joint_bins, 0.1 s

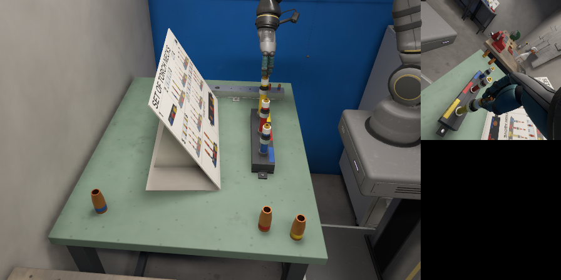R joints 41 19 15 94 29 83 -119, 422 -90 190, 0 -1 -100, 9 100 -1, 3, tips 12 30 104, 20 44 105, 5 47 105. Torso joints 569. Base. Camera 506 747 627, 7 -76 -64, -100 -9 0

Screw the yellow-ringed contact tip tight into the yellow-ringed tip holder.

127 112 125 147 138 103 155 0 128 128 128 128 128 128 128 128 128 128 128 128 128
